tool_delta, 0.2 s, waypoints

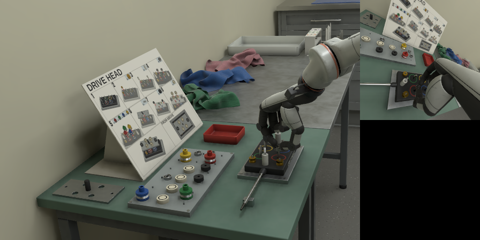R 214 540 1173, -2 100 2, -58 -3 81, 4, tips 24 48 155, 26 83 157, 9 64 89, -14 60 80, -31 60 73. Base. Camera 599, -3 35 94, 100 9 0

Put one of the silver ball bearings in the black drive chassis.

R500500506500500500496t501510496i502490495m500500500r500499500l500500500 B500500500
